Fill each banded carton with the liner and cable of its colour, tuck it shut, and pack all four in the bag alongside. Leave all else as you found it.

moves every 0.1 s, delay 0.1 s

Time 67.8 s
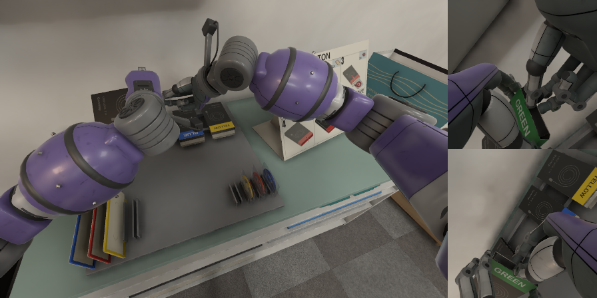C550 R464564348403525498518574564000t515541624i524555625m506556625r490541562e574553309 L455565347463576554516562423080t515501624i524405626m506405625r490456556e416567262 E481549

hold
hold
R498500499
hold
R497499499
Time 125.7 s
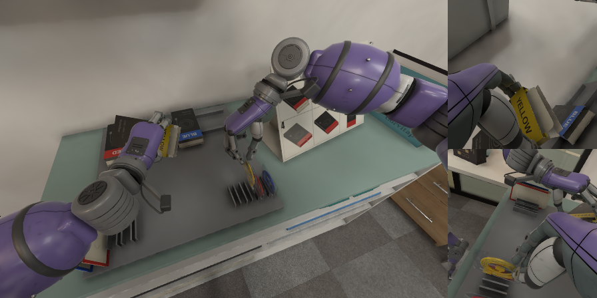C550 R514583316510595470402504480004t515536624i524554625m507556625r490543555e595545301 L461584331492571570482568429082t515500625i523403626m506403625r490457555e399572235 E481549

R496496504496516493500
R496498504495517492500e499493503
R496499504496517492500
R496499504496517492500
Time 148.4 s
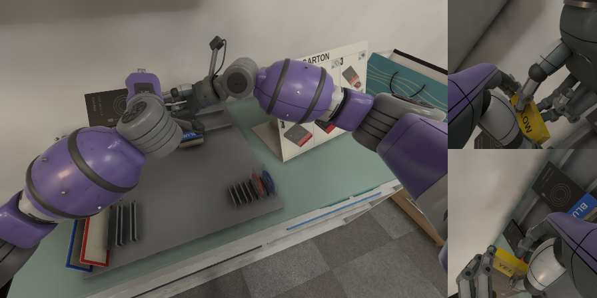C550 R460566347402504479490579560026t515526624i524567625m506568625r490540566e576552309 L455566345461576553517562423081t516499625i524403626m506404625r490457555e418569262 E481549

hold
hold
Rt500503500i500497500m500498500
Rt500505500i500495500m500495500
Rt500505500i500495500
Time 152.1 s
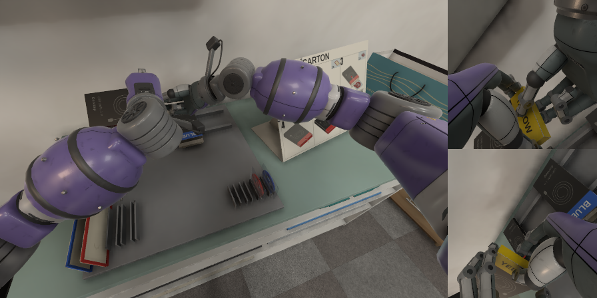C550 R458566347402504479490579560009t515535624i523558625m507559625r490543556e575552309 L455566345461575553517562423083t516500625i524402626m507403625r490457555e418569262 E481549

Lt499501500i500499500m500498500
Li500499500m500498500
Li500499500
hold
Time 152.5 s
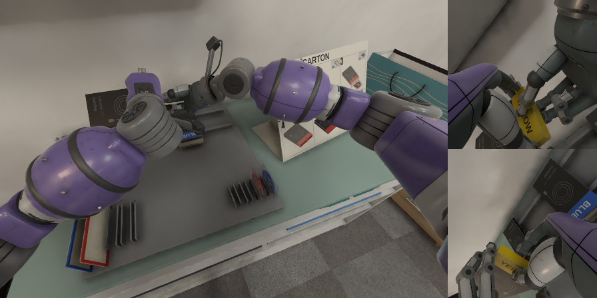C550 R458566347402504479490579560008t515535624i523558625m507559625r490543556e575552309 L455566345461575553517562423088t516503625i524399626m507400625r490457555e418569262 E481549

Lt500501500i500499500m500499500
R502501502 L499500500t500507498i500496499m500494500r500502504
R505504504 L498500501499502500500t499505499i500498499m500497500r500501505
R512507505501500499500 L495500502497504501500t500505499i500498499m500498500r500502506
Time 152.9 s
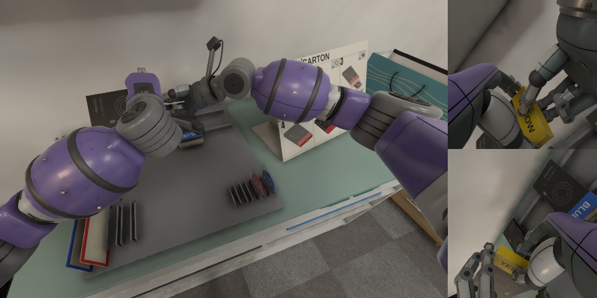C550 R459567348402504479490579560008t515535624i523558625m507559625r490543556e575552309 L455566345461576553516562423095t515507624i524396625m507396625r490458558e418569262 E481549

R518510505502501497500 L491499502496507502500t500502500i499500500r500501505
R527512503503503494500 L486497503494510502500t500501500r500501505
R535515499505505492500 L482497505493513503500
R541515494506506489500 L480497506492515503500
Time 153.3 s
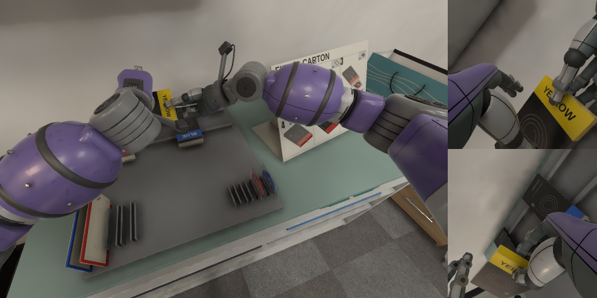C550 R468571349402511482497577563008t515535624i523558625m507559625r490543556e581552307 L450565346465578551505556418096t515510624i523396625m507396625r490460565e412566259 E481549

R545516490507507487500 L479497506491516503500i501500500r500500501
R548516488508508485500e535489480 L478496506491517504500
R548516488508508485500e533488479 L479497505491517504500
R548516488508508485500e530488478 L478497506491516503500t500501500
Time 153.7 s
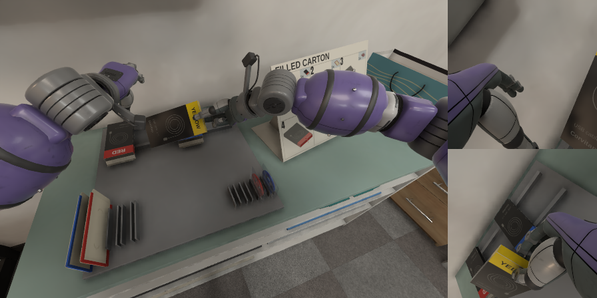C550 R490580345406534497522567571008t515535624i523558625m507559625r490543556e598547297 L441564349473584548479543412096t515510624i524396625m507396625r490460566e399557252 E481549

R548516488508508485500e527488478 L478497506491516503500
R544510490508505486500 L479499506491516503500
R540504493507502486500 L480501504491516503500
R536494497506497487500 L481506502491517503500
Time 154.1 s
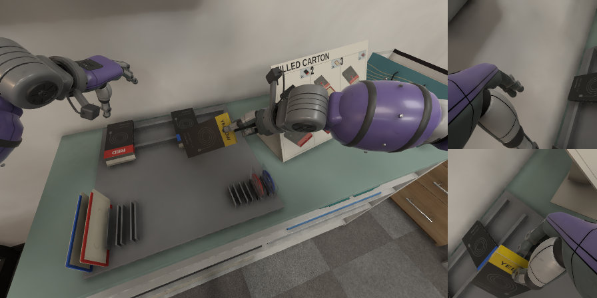C550 R508585341414550509539553575008t515535624i523558625m507559625r490543556e607543290 L433564351479588543459532414096t515511623i524396625m507396625r490460566e395550250 E481549

R530485501505493488500 L484513499492517503500
R527477504505489488500 L486519497493516502500
R524472506505487488500 L488524495493517502500
R523470507504486489500 L489528493493517503500
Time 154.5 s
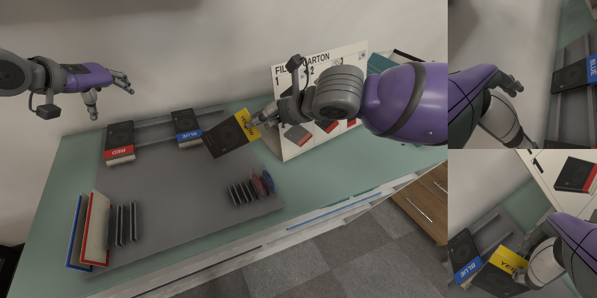C550 R521578342424565504538540583008t515535624i523558625m507559625r490543556e614536283 L427570350485592537438520424096t515511623i524396625m507396625r490460566e393546248 E481549

R523470507504485489500 L489528493493517503500
R523469508504485488500 L489529493493518503500
R523469507504485488500 L490529493493518503500
R523470507504485488500 L489529493493517503500
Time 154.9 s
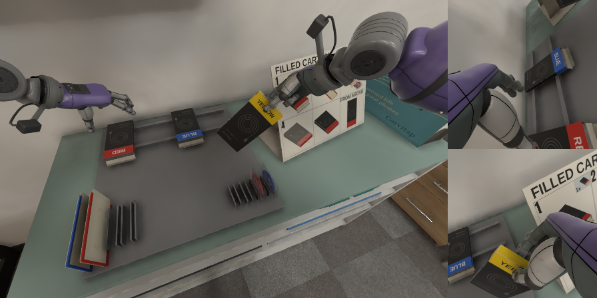C550 R531566344436577494525529592008t515535624i523558625m507559625r490543556e616530279 L422582347490595531420511441096t515511623i524396625m507396625r490460566e393548248 E481549

R523470507505485489500 L489527493493517503500
R523470507505485489500 L491525494494515503500e508500512
R523470506504486488500 L492521496495513502500
R522470506504486488500 L493515497496509502500
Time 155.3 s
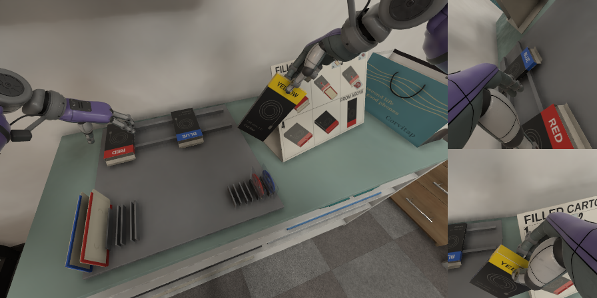C550 R542553347452587487509519598008t515535624i523558625m507559625r490543556e617528279 L418594344492597524408503461096t515511623i524396625m507396625r490460566e397550253 E481549

R522471506504486488500 L497509498497506501500
R523469506504485488500t502519493i499491497m499490495 L498504498
R523469506504485488500
R521471506504485489500e494492510
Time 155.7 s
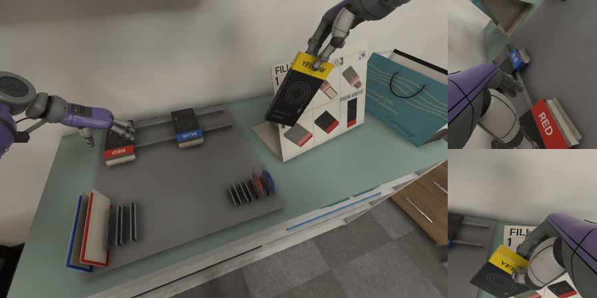C550 R552541349471594484491514599008t515535624i524558625m506559625r490543556e615526282 L417597343493597521405500468096t515511623i524396625m507396625r490460566e399550256 E481549

R523471506505486489500 L500501500
R527474505506488489500
R530479504506490491500
R537484503507492494500
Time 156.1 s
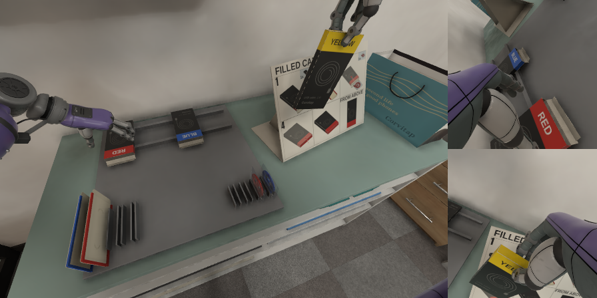C550 R564530352489599488474509596008t515535624i524558625m506559625r490543556e612523286 L417598343493597521405500468096t515511623i524396625m507396625r490460566e399550256 E481549

R544490502507495496500
R551495501509497498500
R553498501510499500500
R554499500510500501500
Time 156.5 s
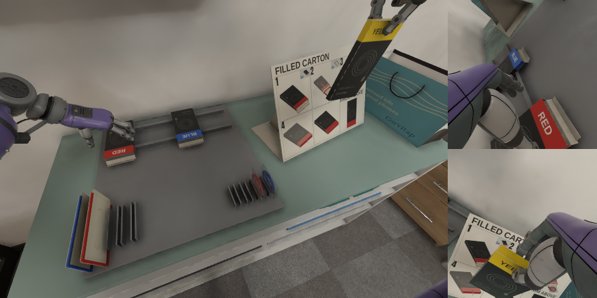C550 R583526353494600499467499594008t515535624i524558625m506559625r490543556e617523279 L417597343493597521405500468096t515511623i524396625m507396625r490460566e399550256 E481549

R555500500510500501500
R554500501509500501500
R553500501509501500500e508501481
R549500501509501500500e506503486
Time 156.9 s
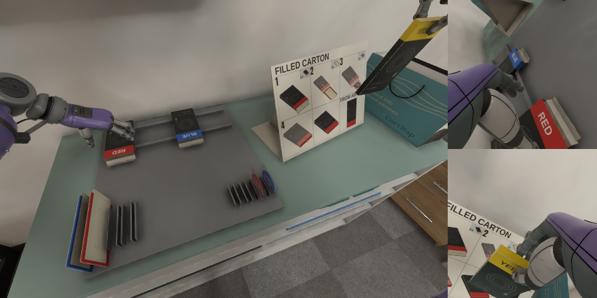C550 R606526354493599513467486593008t515535624i524558625m506559625r490543556e623523266 L417597343493597521405500468096t515511623i524396625m507396625r490460566e399550256 E481549

R541500500508500501500
R529500500505500501500
R519500500503500500500
R509499501
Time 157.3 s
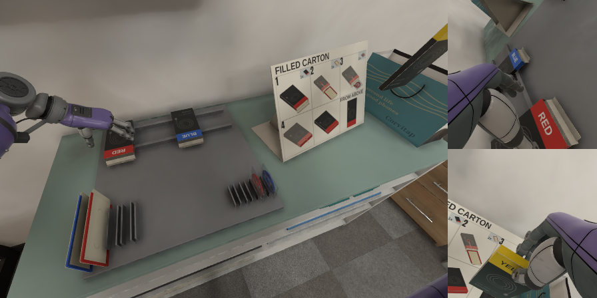C550 R622526354491597522468476592008t515535624i524558625m506559625r490543556e624524261 L417597343493597521405500468096t515511623i524396625m507396625r490460566e399550256 E481549

hold
hold
hold
L500505500
L500512501
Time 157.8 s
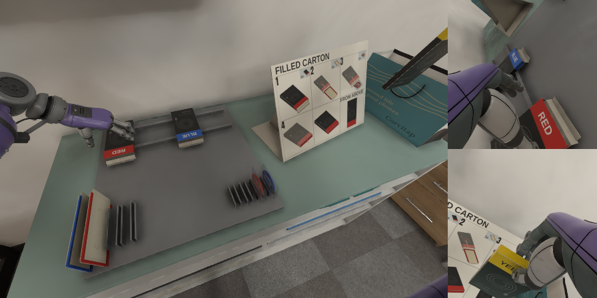C550 R623525354492597523468476591008t515535624i524558625m506559625r490543556e624524261 L417597343493597521405500468096t515511623i524396625m507396625r490460566e399550256 E481549

L499520501
L499524501
L500523500
L501518500
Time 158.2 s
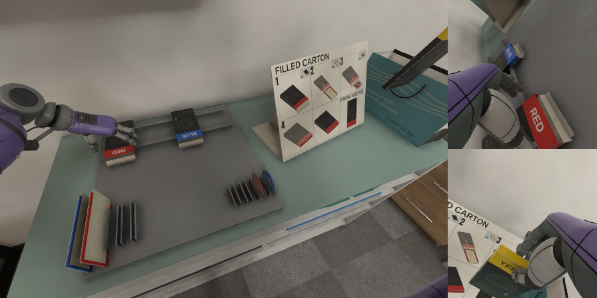C550 R623525354492597523468476591008t515535624i524558625m506559625r490543556e624524261 L416605343493598521405500468096t515511623i524396625m507396625r490460566e401553256 E481549

L500513500500500501500
L500507500
L500503500
L500501500
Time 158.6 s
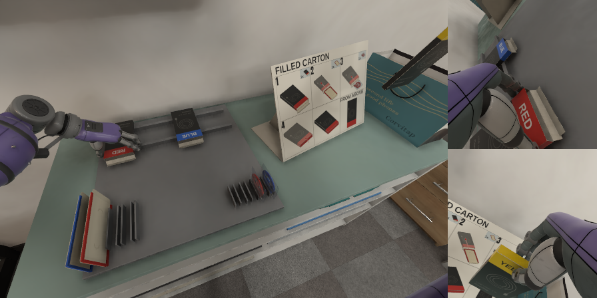C550 R623525354492597523468476591008t515535624i524558625m506559625r490543556e624524261 L416611343492597521405500468096t515511623i524396625m507396625r490460566e403556257 E481549

Lt500496501i500505501m499503500
Lt500490501i500510501m499508500
Lt500487501i500512500m500512500
Lt500495501i499500500m500500501
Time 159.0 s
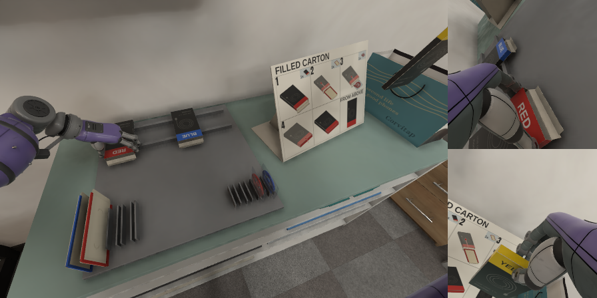C550 R623525354492597523468476591008t515535624i524558625m506559625r490543556e624524261 L416611344492597521405500468090t515507624i524403626m506401625r490460566e403556257 E481549

Lt501495503i499499501m500497500r500500499
Lt501493502i499502501m500499500r500500497
Lt500496501i500506501m500502500
Lm500504500r500500497
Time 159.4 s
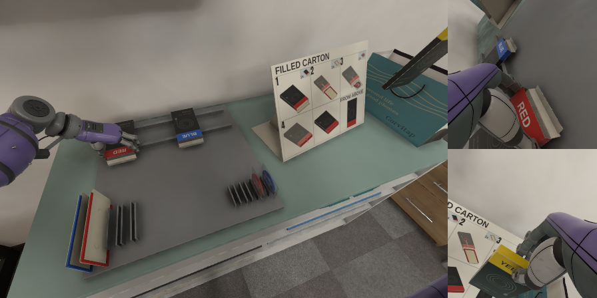C550 R623525354492597523468476591008t515535624i524558625m506559625r490543556e624524261 L416611344492597521405500468087t515503626i524401626m506400625r490460564e403556257 E481549

L500500500t500496500r500500497
L500496500t500494501
L500490500i500505501r500500497
L499482500t500494501
L499476500r500499497
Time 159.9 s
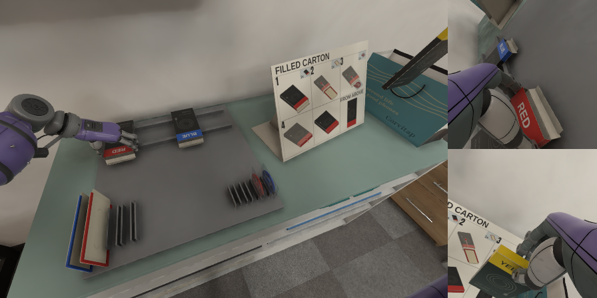C550 R623525354492597523468476591008t515535624i524558625m506559625r490543556e624524261 L417609343492597521405500468085t515503625i524403626m506403625r490459560e402555256 E481549

L500473500
L501474500
L500480500i499505501r500499498
L500487500e497491500
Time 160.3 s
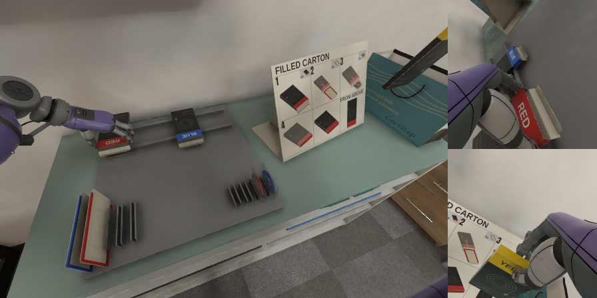C550 R623525354492597523468476591008t515535624i524558625m506559625r490543556e624524261 L417598344492597521405499468085t515503625i524403626m506403625r490459557e400551256 E481549

L499493500
hold
L500500500
hold
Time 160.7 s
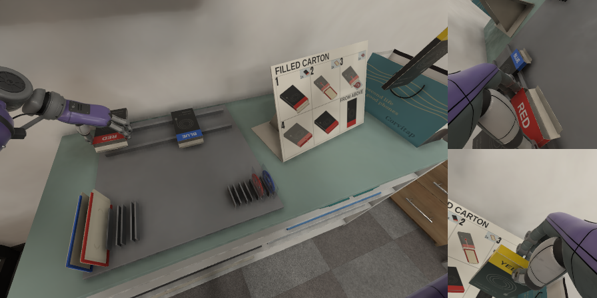C550 R623526354492597523468476591008t515535624i524558625m506559625r490543556e624524261 L416595343492597521405500468085t515503625i524403626m506403625r490458556e399549256 E481549

hold
B500498500
B500494500
B500489500
B500484500
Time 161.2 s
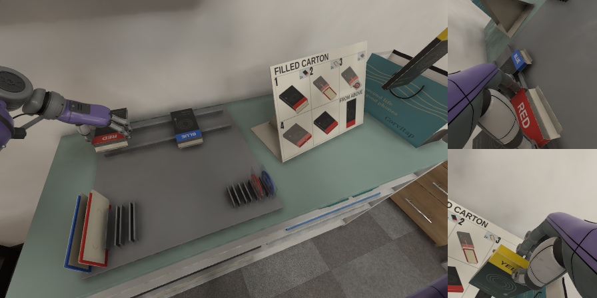C550 R623525354492597523468476591008t515535624i524558625m506559625r490543556e624524261 L417595344492597521405500468085t515503625i524403626m506403625r490458556e399549256 E481549

B500479500
B500476500
B500473500
B500470500
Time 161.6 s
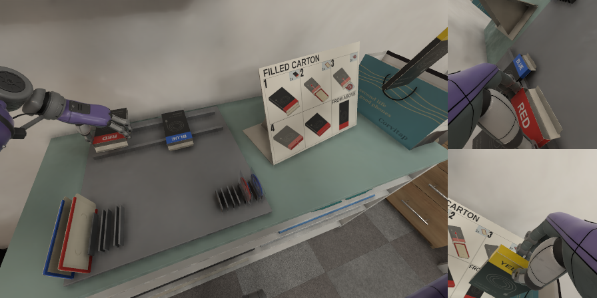C550 R623525354492597523468476591008t515535624i524558625m506559625r490543556e623524261 L416595344492597521405500468085t515503625i524403626m506403625r490458556e398549256 E481549

B500467500
B500465500
B500463500
B500462500
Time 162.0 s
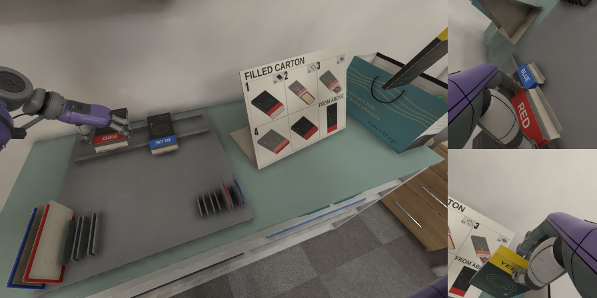C550 R623525354492597523468476591008t515535624i524558625m506559625r490543556e622524261 L416595344492597521405500468085t515503625i524403626m506403625r490458556e397549256 E481549

B500462500
B500461500
B500463500
B500464500
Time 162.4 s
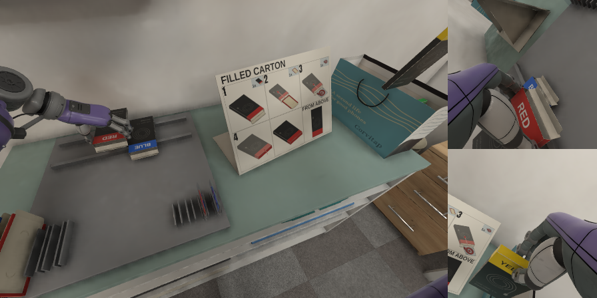C550 R623526354492597523468476591008t515535624i524558625m506559625r490543556e622524261 L416595344492597521405500468085t515503625i524403626m506403625r490458556e397549255 E481549

B500466500
B500469500
B500471500
B500474500
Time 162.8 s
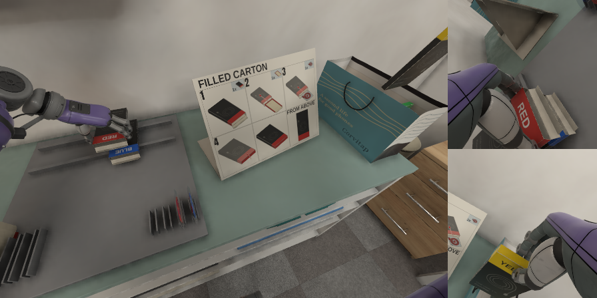C550 R623526354492597523468476591008t515535624i524558625m506559625r490543556e622524261 L416595343492597521405499468085t515503625i524403626m506403625r490458556e398549256 E481549

B500477500
B500482500
B500486500
B500490500
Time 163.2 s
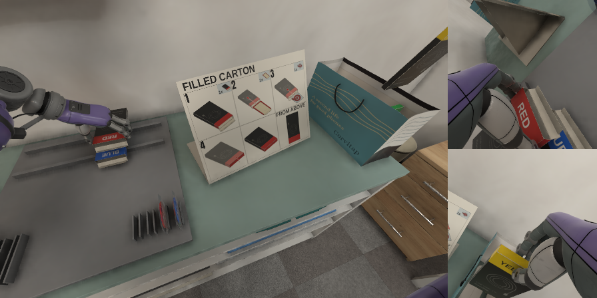C550 R623526354492597523468476591008t515535624i524558625m506559625r490543556e623524261 L416595343492597521405499468085t515503625i524403626m506403625r490458556e398549256 E481549

hold
hold
Lt500495501i500506501m499503501r500499500
hold
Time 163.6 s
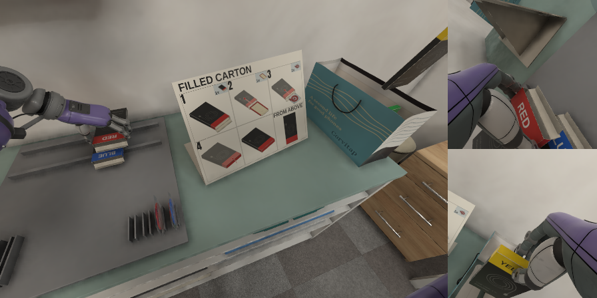C550 R623526354492597523468476591008t515535624i524558625m506559625r490543556e624524261 L416595344492597521405500468085t515503625i524403626m506403625r490458556e399549256 E481549

hold
hold
R498503501t502515495i499492497m499493497
R496507502t502512496i499493498m499494497
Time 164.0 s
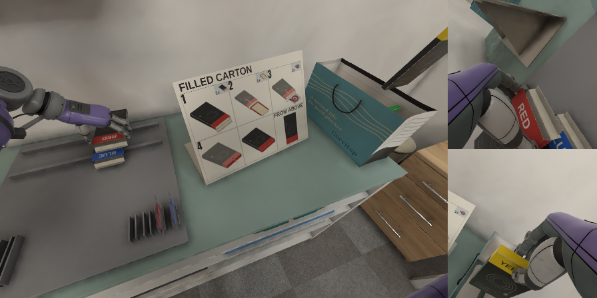C550 R623526354492597523468476591008t515535624i524558625m506559625r490543556e624524261 L416595344492597521405500468085t514504625i524404626m506404626r490457556e399549256 E481549

R496514504499500500500t502511497i499494498m500495498 Li500504501m500501500
R496520506497500499500t501510497i499495498
R496528507496500499500t501509497m500496498
R496535508495500498500t501508497
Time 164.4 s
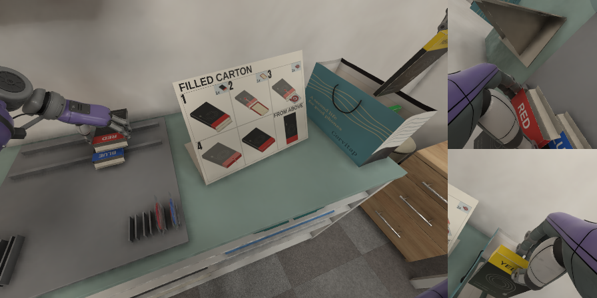C550 R621532356493598520467478592009t515534624i524559625m506559625r490543556e624524261 L416595344492597521405500468085t514504625i524404626m506404626r490457556e399549256 E481549

R497543508495500498500t501508498i499496499
R496548509494500498500t501508498
R497551510493500498500m500497499
R496552511493500497500
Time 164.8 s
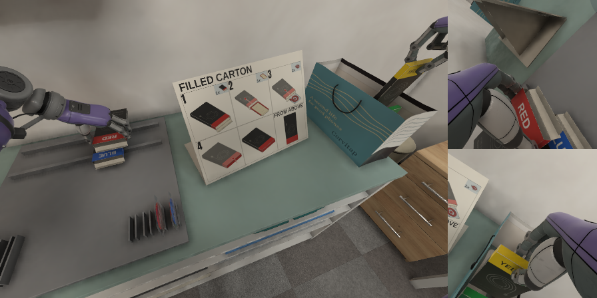C550 R620551360495599512467487594010t515534624i524559625m506559625r490543556e624524261 L416595344492597521405500468085t514504625i524404626m506404626r490457556e399549256 E481549

R496551511494500497500t501507498
R496546509494500498500
R498538506495500498500
R499530504
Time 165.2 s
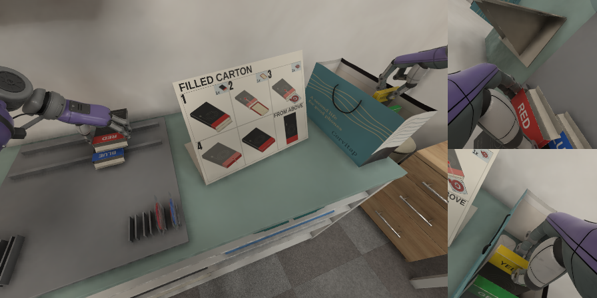C550 R619572363499600502466498594010t515534624i524559625m506559625r490543556e623526267 L416595344492597521405500468085t514504625i524404626m506404626r490457556e399549256 E481549

R499520503499501499500
R500514501
R500508500500500500500
R500505500
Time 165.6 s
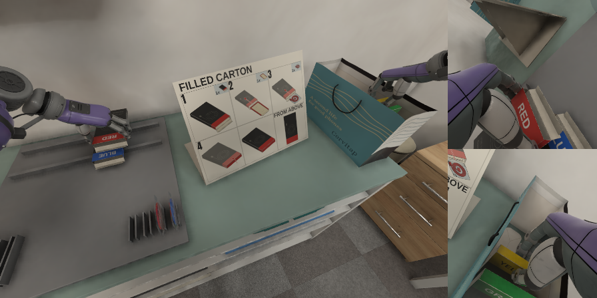C550 R619580364500600500467500594010t515534624i524559625m506559625r490543556e622527269 L416595344492597521405500468085t514504625i524404626m506404626r490457556e399549256 E481549

R500503500
hold
R500502500
hold
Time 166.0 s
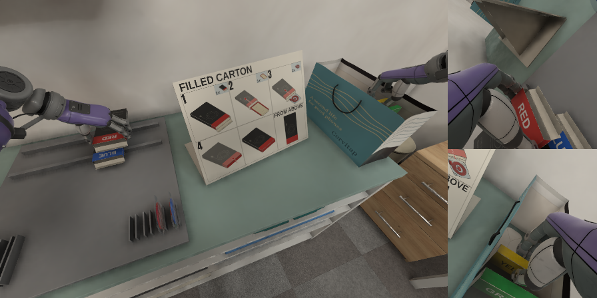C550 R619581364500600501467499594010t515534624i524559625m506559625r490543556e622527269 L416595344492597521405500468085t514504625i524404626m506404626r490457556e399549256 E481549

hold
hold
hold
hold
hold
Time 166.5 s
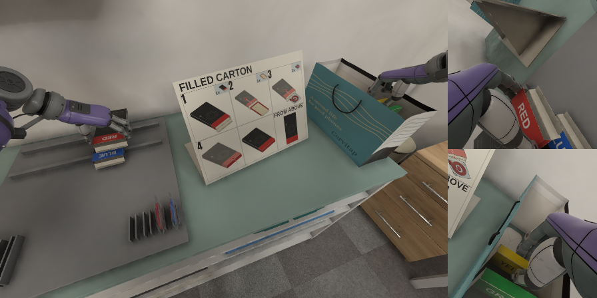C550 R619581364500600501467499594010t515534624i524559625m506559625r490543556e622527269 L416595344492597521405500468085t514504625i524404626m506404626r490457556e399549256 E481549

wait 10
R500500500500500500500
hold
hold
hold
R500500500
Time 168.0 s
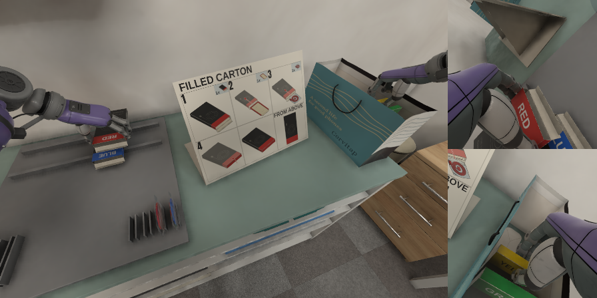C550 R619581364500600501467499594010t515534624i524559625m506559625r490543556e622527269 L416595344492597521405500468085t514504625i524404626m506404626r490457556e399549256 E481549

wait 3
Rt500506499
Rt500503499i500498499m500499499
Rt500500499i500501500m500501500
Rt500499500
Rt500498500i500502500m500502500
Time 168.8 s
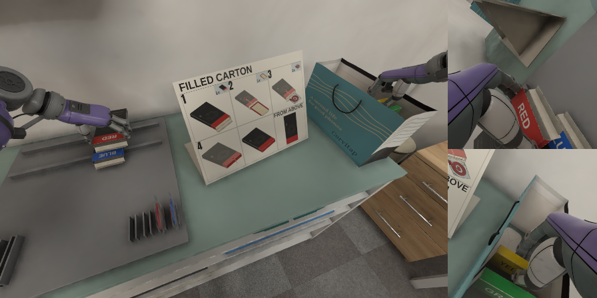C550 R619581364500600501467499594012t515533624i524559625m506560625r490543556e622527269 L416595344492597521405500468085t514504625i524404626m506404626r490457556e399549256 E481549

Rt500498500i500502500m500502500
Ri500502500m500502500
Ri500502500r500499503
Ri500502500m500502500r500499505
R500499500t500498500i500503500m500503500r500498506 L500498500
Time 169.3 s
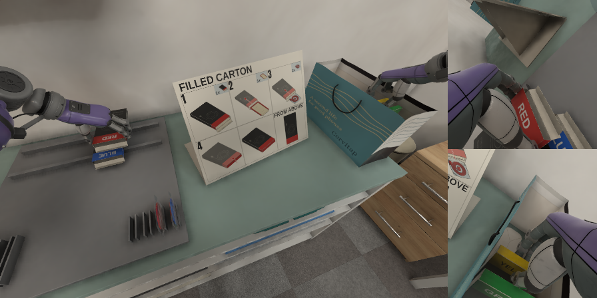C550 R619581364500600501467499594017t515531624i524562625m506562625r490543557e622527269 L416595344492597521405500468085t514504625i524404626m506404626r490457556e399549256 E481549

R499497500r500499505 L500494500
R499491500r500499504 L499489500
R499483501 L498484499
R499473501r500500502 L494480497500499498500
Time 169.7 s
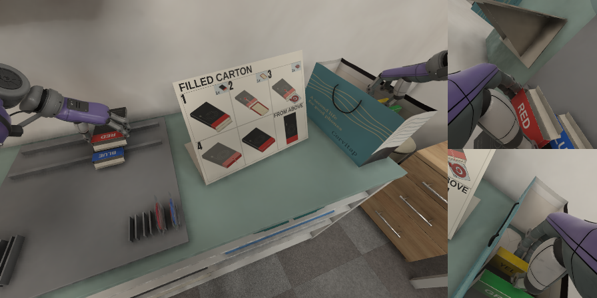C550 R618579364500600501467499594021t515529624i524565625m506565625r490541564e622527269 L416592343492597521405500468085t514504625i524404626m506404626r490457556e399548256 E481549

R498464501i500499500m500499500r500500502 L488478495500497496500
R493462499500498500500m500499500 L479479492499495493500
R485465495500497500500t501505499i499497499m500498499r500500499 L471481488499493491500
R474476490501495500500t500502500i500497500m500497500r500499500 L464485485499492489500i499505500m501501499
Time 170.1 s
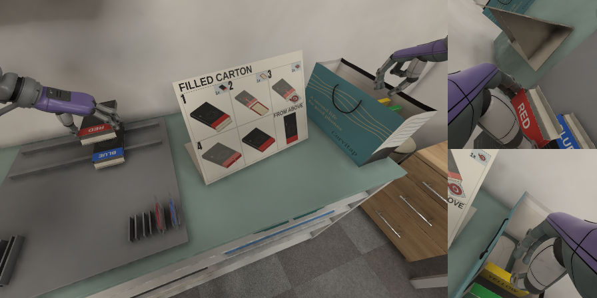C550 R617565365500600501466499594021t515529624i524564625m506565625r490540566e621526270 L411583341497598521407505464085t514504625i524403626m506403626r490457556e396545254 E481549

R464487485501493501500t500501500i500499500m500499500r500499500 L459488483499491487500
R456496480501491501500t500497501i500501501m500501501r500500501 L456488481499490486500
R451502478502490502500t500499500i499500500m500501500 L457489482499490487500
R449505477502489502500t500504499i499497499m500498499r500501499 L460490484499491488500
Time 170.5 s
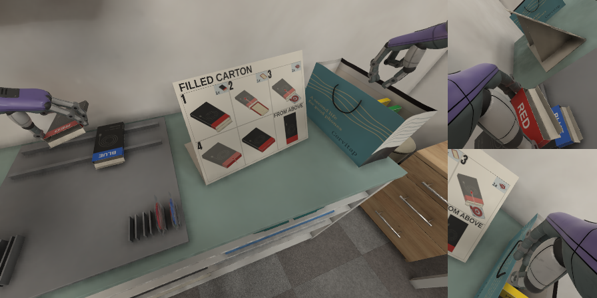C550 R603558359499600503457497590017t515531624i524563625m506563625r490540566e623525265 L396578334512597520415521452085t514504625i523404626m507403625r490457556e393544249 E481549

R448505477502489502500t500502500i500498500m500498500r500501500 L467492486499492490500
R449506477501489502500t500503500i500498500m500499500r500500499e502502495 L476494490499494493500
R449506477501488502500t501506499i500497499m500498499r500500497 L484496493499496495500
R448506478501488502500t500498500i500501500m500501500r500499500 L492497497
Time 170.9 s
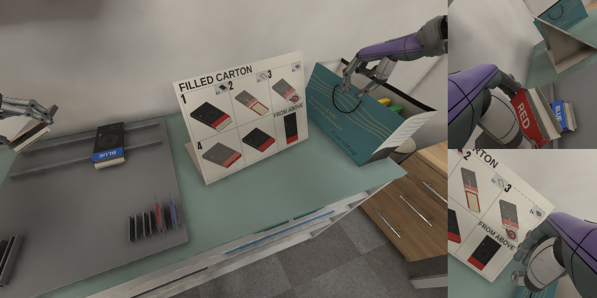C550 R581560349497600505444494583014t515533624i523561625m506562625r490541566e625524260 L382574328525595521425532442085t514504625i523404626m507403625r490457556e392541249 E481549

R448507478500487501500t500498501m500500501
R447508479500487501500r500500502
R449508480500487501500
R448508480500486501500 Lt501494501i500505501m499502501
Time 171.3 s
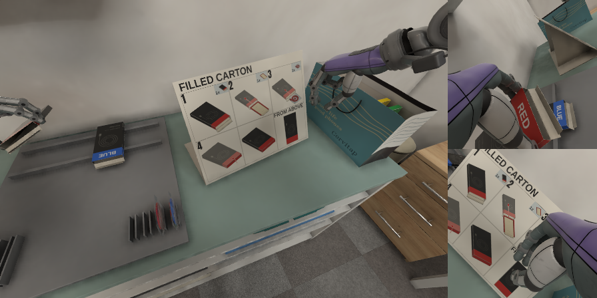C550 R556564339495600506428492569014t515532624i523561625m506561625r490540566e623525265 L380573328526594521426534441085t514504625i523404626m507403625r490457556e392539250 E481549

R449507480500486501500
R449508480500486501500
R449508480500486500500
R448508480499485500500
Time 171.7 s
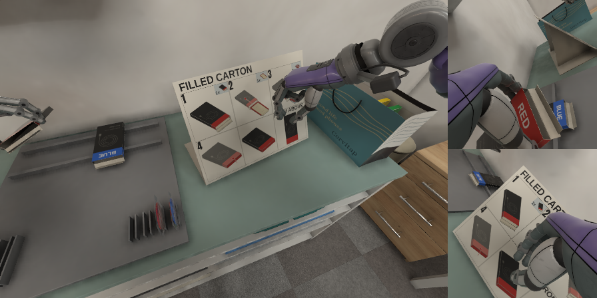C550 R537566332493600505417492555014t515532625i523561625m506561625r490540566e620527273 L380573328526594521426534441085t515504625i524404626m506404626r490457556e392539250 E481549

R448508480499486501500e477508536
R448509480500486501500
R449508480501486501500
R448509479499486501500
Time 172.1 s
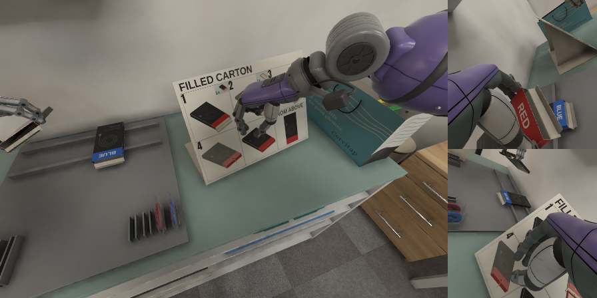C550 R515570323492600503407492537014t515532625i523561625m506561625r490540566e611531288 L380573328526594521426533441085t515504625i524404626m506404626r490457556e392539250 E481549

R448509481498487501500
R449509482498488501500e459510532
R449510483498490501500e456508529
R449511483497490501500
